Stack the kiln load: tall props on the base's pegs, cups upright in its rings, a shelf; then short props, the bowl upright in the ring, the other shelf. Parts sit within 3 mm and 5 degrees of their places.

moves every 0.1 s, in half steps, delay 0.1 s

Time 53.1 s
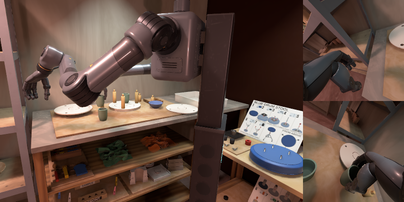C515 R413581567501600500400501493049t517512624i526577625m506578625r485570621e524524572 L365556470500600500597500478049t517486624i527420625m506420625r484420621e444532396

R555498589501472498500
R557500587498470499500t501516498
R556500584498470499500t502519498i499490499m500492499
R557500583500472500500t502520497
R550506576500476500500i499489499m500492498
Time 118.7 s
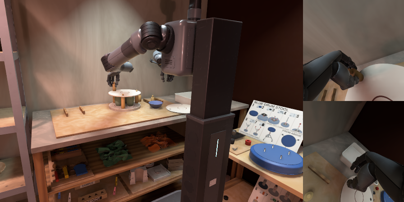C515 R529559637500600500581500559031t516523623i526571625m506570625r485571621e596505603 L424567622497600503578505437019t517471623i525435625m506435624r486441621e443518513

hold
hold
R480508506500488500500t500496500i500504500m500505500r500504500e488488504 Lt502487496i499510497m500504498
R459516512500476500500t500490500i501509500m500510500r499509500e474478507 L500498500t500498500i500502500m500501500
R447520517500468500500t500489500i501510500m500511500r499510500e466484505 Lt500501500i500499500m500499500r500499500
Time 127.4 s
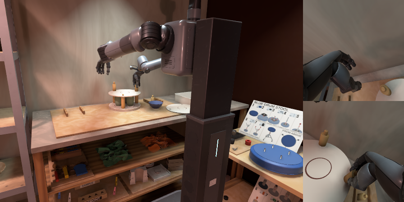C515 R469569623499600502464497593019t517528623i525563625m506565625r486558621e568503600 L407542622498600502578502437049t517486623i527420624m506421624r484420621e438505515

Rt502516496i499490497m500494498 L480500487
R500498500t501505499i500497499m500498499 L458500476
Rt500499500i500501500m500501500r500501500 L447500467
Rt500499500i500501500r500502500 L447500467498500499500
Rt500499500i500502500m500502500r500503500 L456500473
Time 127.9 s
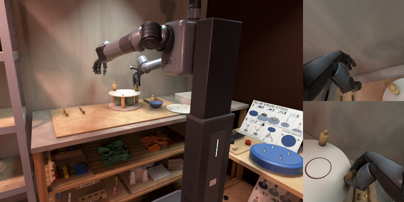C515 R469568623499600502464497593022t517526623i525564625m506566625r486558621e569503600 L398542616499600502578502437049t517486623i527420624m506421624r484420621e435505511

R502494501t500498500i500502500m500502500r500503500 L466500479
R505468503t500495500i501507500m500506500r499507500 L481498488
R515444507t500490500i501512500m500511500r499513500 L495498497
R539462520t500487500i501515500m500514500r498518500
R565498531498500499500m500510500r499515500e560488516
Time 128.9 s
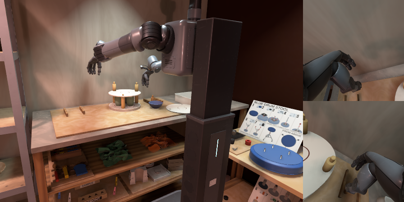C515 R490570633500600501465499593054t516511623i527582625m506582625r484582621e588501604 L392542613499600501578501437049t517486623i527420624m506421624r484420621e434505509

R555552529
R537550521
R520546510
R506526501
R500508500
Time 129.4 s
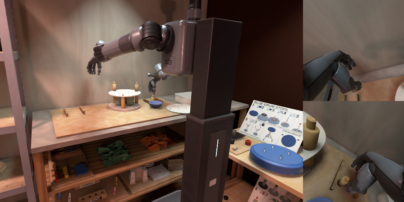C515 R503585640501600501464500593054t516511623i527582625m506582625r484582621e596506603 L392542613499600501578501437049t517486623i527420624m506421624r484420621e434505509

hold
hold
R501526498t500504500i500497500m500497500r500497500
R500554496t500509500i499492500m500491500r501492500
R500560496498500499500t500512500i499488500m500488500r501488500
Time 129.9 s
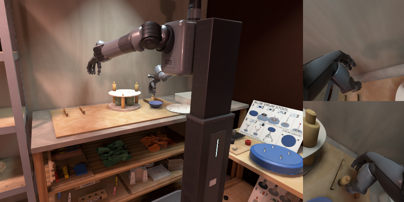C515 R502587640500600501464499593053t516512623i527581625m506582625r484582621e595507602 L392542613499600501578502437049t517486623i527420624m506421624r484420621e434505509

R501548498t500511500i499487500m500487500r501488500e488520493
R501528498t500510500i499488500m500488500r501488500e490510496
Rt500509500i499493499m500494499r500494500e498502499
Rt500503500i500496499m500495499r500495500
Rt501511497i499492498m500496498r501494500
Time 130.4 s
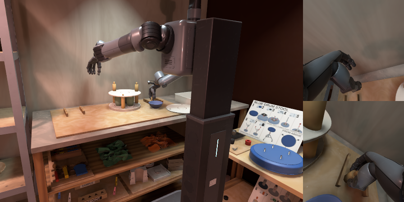C515 R502598639501600500464500593022t516526624i525565625m506565625r486564621e593512601 L392542613499600501578501437049t517486623i527420624m506421624r484420621e434505509

Rt503525491i499484495m500492497
Rt504533487i498481493m500490496
Rt504529488
Rt504528489i498480493m500488496r500498500
Rt504526491i498481494
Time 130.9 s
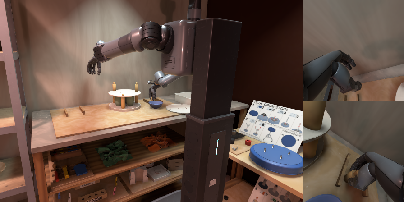C515 R503598639501600500464500593019t516529623i525564625m506565625r486559621e593512601 L392542613499600501578501437049t517486623i527420624m506421624r484420621e434505509

Rt504524492i499483494m500489496
Rt504522493i499485495
Rt503518494i499487495m500492497
Rt503515496i499489497m500493498
Rt503514497i499490497
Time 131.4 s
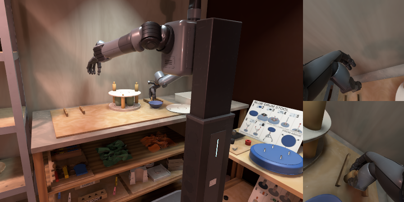C515 R503598639501600500464500593020t516528623i525563625m506565625r487557621e593512601 L392542613499600501578501437049t517486623i527420624m506421624r484420621e434505509

hold
Rt502515496
Rt502514496m500494498
Rt501513497i499491498m500495498
R500494500
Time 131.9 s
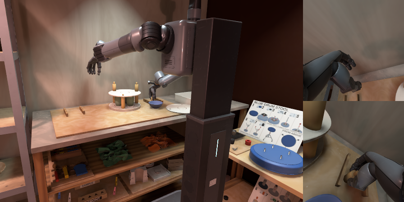C515 R503598639501600500464500593020t517527624i525563625m506564625r487557621e593512601 L392542613499600501578501437049t517486623i527420624m506421624r484420621e434505509

R500468500t501513496i499491497
R500438500t502513497
R502412501t502512497i499492497e519454514
R501400498t502514496e521442515
R497394493t502516496i499490497m500494498
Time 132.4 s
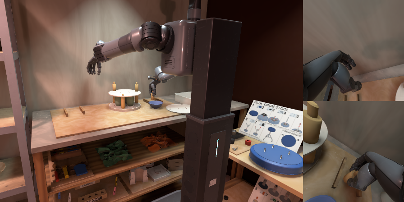C515 R503586639501600500464500593020t517526624i525563625m506564625r487557621e596506603 L392542613499600501578501437049t517486623i527420624m506421624r484420621e434505509

R491398488500498500500t502517495
R473408471500494500500t502518495i499489497
R456426454500492500500m500493497e474468507
R439454439501490498500i499489496
R430478428501488498500
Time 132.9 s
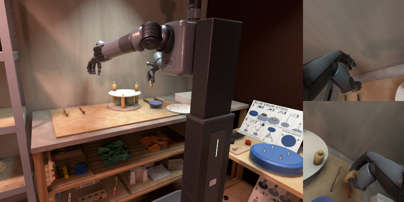C515 R497560633500600500461500592020t516527623i525563625m506564625r487557621e596495605 L392542613499600501578501437049t517486623i527420624m506421624r484420621e434505509

R425494423500486500500t502516496m500494498
R427498424500486500500t502517495e435506495
R429500425502486501500t502519494i499489496m500493497e433506491
R428498422502486501500e429508486
R428498422500486500500i499488496e429510482
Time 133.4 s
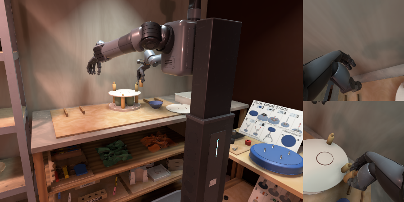C515 R477558613500600501450499587020t516527623i525563625m506564625r487557621e579496604 L392542613499600501578501437049t517486623i527420624m506421624r484420621e434505509

R427500424500486500500t502520494e429510477
R427500424501486503500t503521494i499487496m500492497e427506473
R429500425501486503500e429502470
R436506432500488500500
R448512444502490501500t503520494
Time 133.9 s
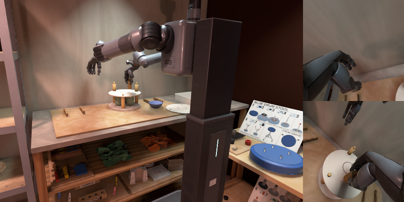C515 R457558592500600502439498579020t516527623i525563625m506564625r487557621e559498598 L391542613499600501578501437049t517486623i527420624m506421624r484420621e434505509

R468524464501494503500
R486532484t502519494i499488496
R498524496
R500508500500498500500t502518495
hold
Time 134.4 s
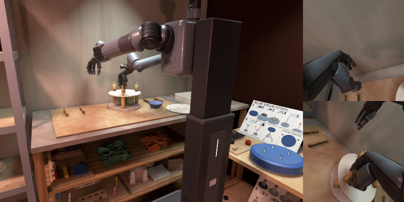C515 R448564583499600502435498576020t516527623i525563625m506564625r487557621e551502592 L392542613499600501578501437049t517486623i527420624m506421624r484420621e434505509

hold
Rm500493497
hold
R500500500
R499504502
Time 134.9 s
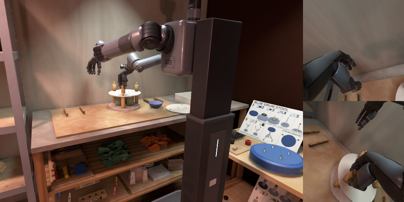C515 R448564583499600502435498576020t516527623i525563625m506564625r487557621e551502592 L392542613499600501578501437049t517486623i527420624m506421624r484420621e434505509

R497506501
R494506501
R497506501
R500508500
R500508500
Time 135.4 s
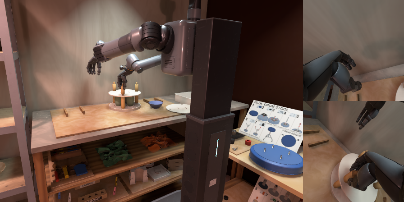C515 R447566584499600502434498576020t516527623i525563625m506564625r487557621e550503591 L391542613499600501578501437049t517486623i527420624m506421624r484420621e434505509

R500508500
R500510500
R500510500
R501510498
R501510498
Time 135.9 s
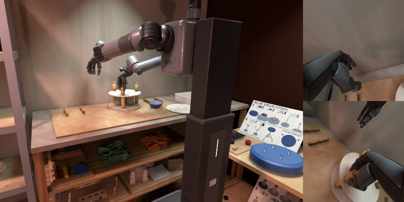C515 R447569584499600502435498576020t516527623i525563625m506564625r487557621e550504591 L392542613499600501578501437049t517486623i527420624m506421624r484420621e434505509

R501510498
R500498500t503519494m500492497
R500498500
hold
hold
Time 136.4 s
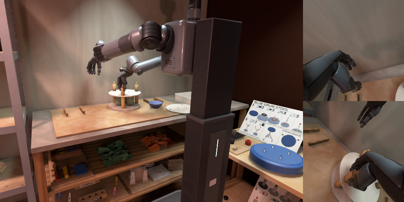C515 R447569584499600502435498576020t516527623i525563625m506564625r487557621e550504591 L392542613499600501578501437049t517486623i527420624m506421624r484420621e434505509

hold
hold
Rt501510498i500494499m500496499 Lt500495500i500505500m500505500r500505500
R501498498t499500500i500499500m500499500
Rt500499500i500501500m500501500r500501500 Lt500495500i500505500m500505500r500505500
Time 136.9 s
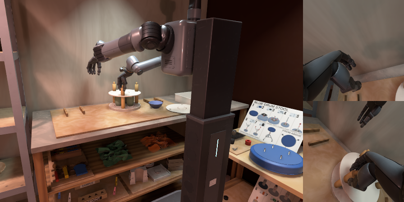C515 R447568584499600502435498576021t516527623i525564625m506565625r487557621e550504591 L392542613499600501578501437044t517484623i526423624m506423624r485423621e434505509

Rt500499500i500501500m500502500r500502500 Lt500500501i500499500m500499500r500503500
Rt501499500i500502500m500502500r500503500 Lt500492499i500504500m500502500
R502494501t500498500i500503500m500503500r500504500 Lt500499500i500501500
R505464503500502500500t501492499i501510499m500508499r499512500 Lt500494499i500503500
R511436509t500488500i501514499m500513499r498518500 L507500500t501486497i499508499m500505499
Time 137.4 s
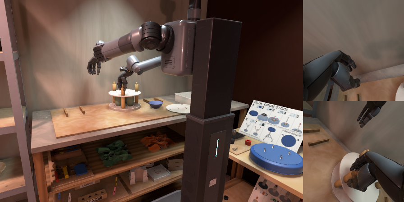C515 R448567584499600502435498576027t516524623i525567625m506568625r486561621e550504591 L392542613499600501578501437034t517478623i526427624m506427624r485427621e434505509

R534428526500506500500t501491501r499514500 L534498502498500496500t500499500i500501500m500501500
R557436540500508500500r499510500e551466539 L566498504494500494500t499506501m500499500
R572458554500510500500t500499500m500501500e565470540 L592498508492500490500t499509502
R581478562498512499500 L605500509490500489500
R586490563498514499500 L609500507490500489500
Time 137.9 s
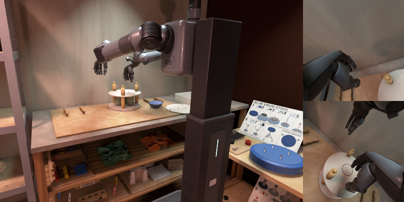C515 R461552594499600503440497580050t517514624i527580624m506580624r485579621e561497599 L407542614504600497578494437034t517478623i526428624m506427624r485427621e435506509

R586490563500514500500 L607500506490500489500
R581490562500514500500e580490519 L607500506491500488500
R581490562499514497500e580482515 L607500506491500488500
R584490562499514497500e579482509 L609500507490500486500e521502530
R584490562498512499500e578484504 L608500508489500488500
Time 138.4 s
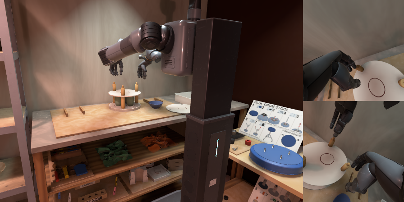C515 R484549611500600502451498587050t517514624i527580624m506580624r484580621e584494605 L437542615515598488576481438035t516479624i526428624m506427624r485427621e439509515

R584490562500512500500e581482499 L608498508490500489500
R583490563500514500500e574480494 L607500506491500488500
R581490562500514500500e575478490 L607500506491500488500
R582490561500514500500 L607500506490500489500
R582490561498514499500 L607500506490500489500
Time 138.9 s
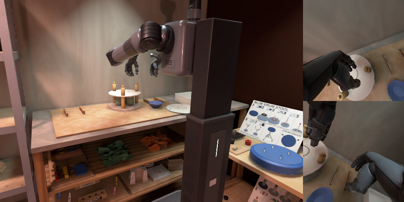C515 R507546628499600502463498593050t517514624i527580624m506580624r484580621e606489604 L467542616526594480574467441035t516479624i526428624m506427624r485427621e448511524

R583490563498512499500 L606506507491500488500
R583490563500512500500 L602524507491500488500
R582490561500514500500e555472476 L588546506492500490500
R576492556500514500500e543472477 L562572503494500494500
R569492552501512498500 L535594501498500496500e522530495
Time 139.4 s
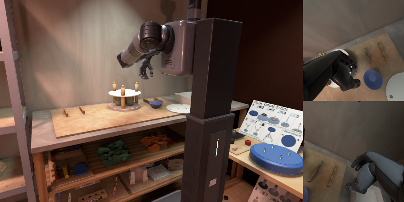C515 R531543645499600501475499597050t517514623i527580624m506580624r484580621e623483598 L495550618534590472570456444035t517479624i526428624m506427624r485427621e461514533

R556492542501508498500 L514606500e515532488
R541494533500506500500 L503606499
R523498517 L499604497
R508498505500502500500 L500596500
L500578500
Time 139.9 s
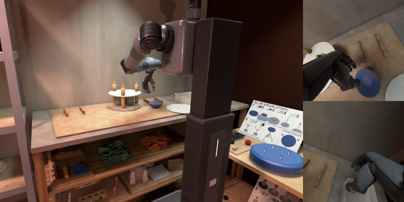C515 R542542654500600501481499598050t517514623i527580624m506580624r484580621e630479594 L498578618536589471569454444035t517479624i526428624m506427624r485427621e466522531

L498558499
L498532499
hold
hold
hold
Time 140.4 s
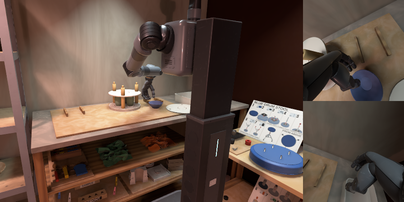C515 R542542654500600501481499598050t517514624i527580624m506580624r484580621e630479594 L498589618536589471569454444035t517479624i526428624m506427624r485427621e470526531

hold
L500524500t500496500i500501500m500502500r500503500
L499548502499500497500t500494500i500503500m500504500r500505500
L500552500t500494500
L500540500t500495500i500503501m500504501r500505500
L500522500t500496500i500503501m500504501r500505500
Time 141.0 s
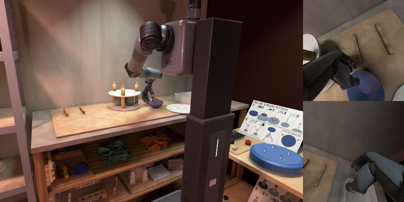C515 R542542654500600501481499598050t517514623i527580624m506580624r484580621e630479594 L498597618537588471569453444027t517474624i526430624m506431624r485431621e473528531

Lt500496500i500504500m500505500r500505500
Lt500496500i499507500m500506500r500505500
Lt500496500i499506500m500506500r500505500
Lt500495500i499506500m500506500r500505500
Lt500495500i499507500m500506500r500505500
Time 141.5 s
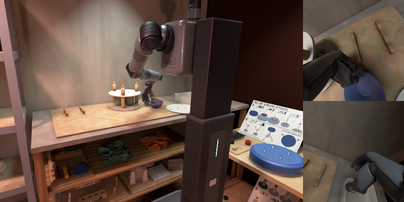C515 R542542653500600501481499598050t517514623i527580624m506580624r484580621e630479594 L498599618537588471569453444013t517468624i525437625m506438625r486439621e474528531

Lt500495500i499506500m500506500r500505500
Lt500497500i499507500m500506500r500505500
Lt501496499i500503499m500501499r501507500
Lt502483493i499509495m500504497
L500502500t504470485i499516492m500508495
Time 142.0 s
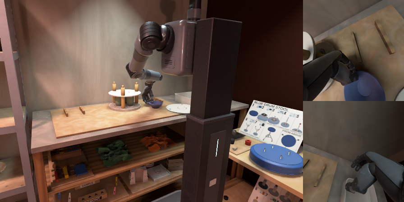C515 R542542653500600501481499598050t517514623i527580624m506580624r484580621e630479594 L498599618537588471569453444001t517464624i524446625m506445625r487447621e474528531

Lt505468483i499518491m500510495r500501500
Lt503477489i499515493m500508496r500504498
Lt503478490
hold
Li499514494
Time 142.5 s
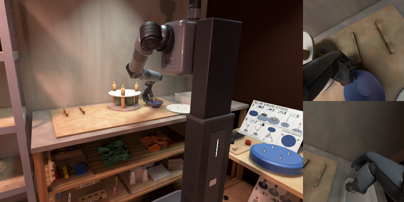C515 R542542654500600501481499598050t517514624i527580624m506580624r484580621e630479594 L498600619537588471569453444000t516460622i524446624m506445624r487451621e474528531

hold
hold
L500466500e481488500
L500432500
L498410499t504476489i499516493
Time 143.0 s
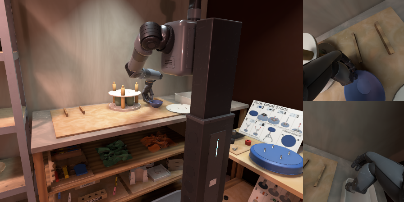C515 R542542654500600501481499598050t517514623i527580624m506580624r484580621e630479594 L498595619536589471569454444000t516460623i524445624m506445624r487451620e473527531

L498398499t504473486i499518491m500509495
L499390502t505469484i498519491m500510495r500503498
L497392501498502499500t505468483i498520490r500504498
L482396503500506500500m500510495e473462509
L462406505499510502500r500503499e469454509
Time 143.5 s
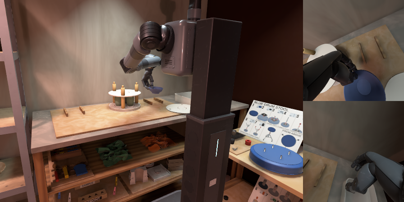C515 R542542654500600501481499598050t517514623i527580624m506580624r484580621e630479594 L497567618536589471568454443000t517460623i524446624m506446624r487452620e465521532

L434430504499518502500
L411454506499524502500
L400478509500526500500
L396492508500528500500
L395500505501528503500
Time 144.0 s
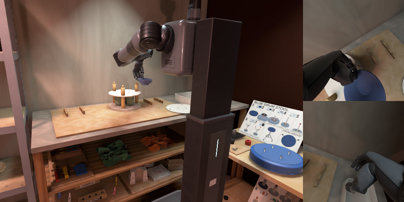C515 R542542654500600501481499598050t517514623i527580624m506580624r484580621e630479594 L472553620527589464554455429000t517460622i524446624m506446624r487452620e455511530

L397500507502528504500
L397504507502528501500
L402514505502528501500
L424534505502522501500
L448554503501514503500
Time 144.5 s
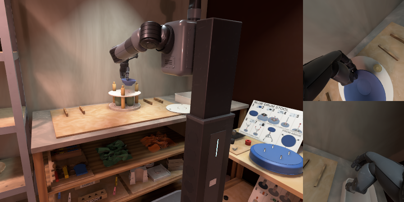C515 R542542653500600501481499598050t517514623i527580624m506580624r484580621e630479594 L446557622516590460536457417000t517460622i524446624m506446624r487452620e452506530

L476556501501508503500
L493546500
L500524500
L501506498
hold
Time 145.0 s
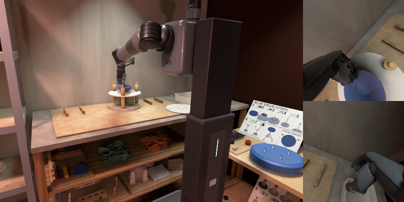C515 R542542654500600501481499598050t517514623i527580624m506580624r484580621e630479594 L442567622514590460533457416000t517460622i524446624m506446624r487452620e454509531

hold
L501504498502500497500
L501508498503500492500
L500508496501500494500
L501508498502500497500
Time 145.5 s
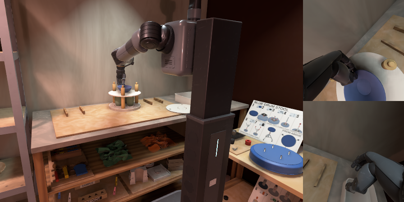C515 R542542654500600501481499598050t517514623i527580624m506580624r484580621e630479594 L442568622517590461532457415000t517460622i524446624m506446624r487452620e454510530

L501506498
L503504499
L500504500
L500502500
hold
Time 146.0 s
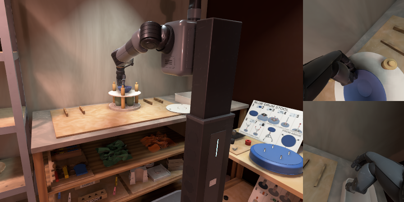C515 R542542654500600501481499598050t517514623i527580624m506580624r484580621e630479594 L443570622518591462532458415000t517460622i524446624m506446624r487452620e454511530

hold
R504514493497510501500t500504500i500497500m500498500r500497500 Lt504476488i499515493m500507496r500502499
R509528482493522500500t500506500i500495500m500495500r500495500 Lt501491497i500505498m500503499r500501500
R511538474491528499500r500495500 Lt500501500i500499500m500499500r500499500
R514544473491532499500t500504500i500496500m500495500r501494500 Lt500501500i500499500m500499500
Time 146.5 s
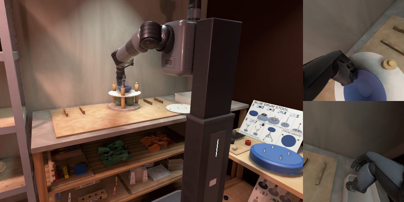C515 R543546651499600498492502600042t517518624i526577624m506576624r485576621e630480594 L443570622518591462532458415000t517460623i524445624m506445624r487451621e454511530

R514546473490534501500t500504500i500496500m500495500 Lt500501500i500498500m500498500r500498500
R514546471491534504500i500496500 Lt500501500i500498500m500497500r500497500
R514546471491534504500t500504499i500498500m500499500 Lt500505500i501495500m500494500r499492500
R516546470489534503500t501513497i499493499m500497499 Lt500513500i501489500m500489500r499487500
R518542471491536504500t500501500i500499500m500499500 Lt500515500i501487500m500487500r499484500
